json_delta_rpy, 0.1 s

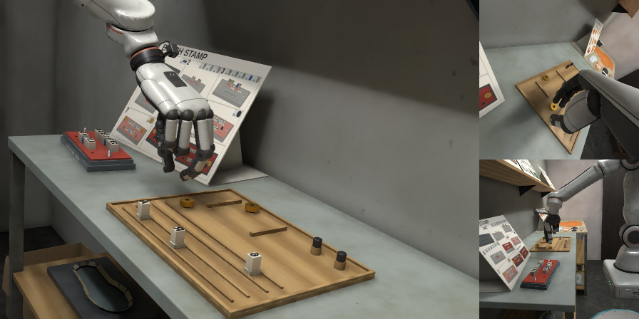R 532 -177 79, 0 -1 -100, 35 -94 1, 28, tips 21 42 177, 34 91 177, 9 91 178, -14 57 94, -31 55 85. Base. Camera 15 -1037 388, 58 76 -27, 81 -58 12

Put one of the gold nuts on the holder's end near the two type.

{"arm": {"position": {"x": 0.3, "y": -9.1, "z": -6.2}, "rotation": {"roll": 0.0, "pitch": 0.1, "yaw": 2.7}}}
